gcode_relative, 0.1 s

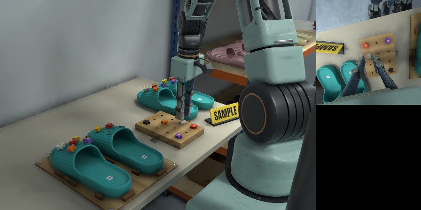R 400 -250 59, 1 0 -100, -7 100 0, 26. Base. Camera -152 570 535, 57 -71 -42, -77 -64 5

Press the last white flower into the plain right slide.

G91 G1 X-0.3 Y-0.5 Z-5.3
